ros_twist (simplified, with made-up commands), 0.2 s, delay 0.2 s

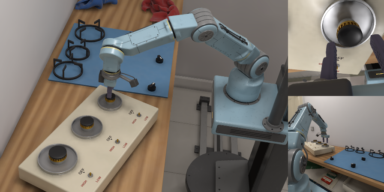R 608 312 139, 1 1 -100, 1 -100 -1, 47. Base. Camera 425 1636 1252, 3 -77 -64, -99 -12 9

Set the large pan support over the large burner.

twist: {linear: {x: 0.062, y: -0.218, z: -0.001}, angular: {x: 0.01, y: -0.13, z: -0.18}}
gripper: {position: 0.024}
cmd_vel: {linear: {x: 0.000, y: 0.000}, angular: {z: 0.00}}
